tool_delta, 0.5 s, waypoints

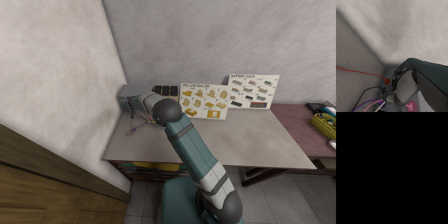R -282 640 613, 13 89 43, -93 -3 36, 11, tips 18 29 107, 18 65 108, 7 43 73. Base. Camera 757, 0 74 68, 100 0 0

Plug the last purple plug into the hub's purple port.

R608440533517549552499t499500500i500500500m500500502 B500500500
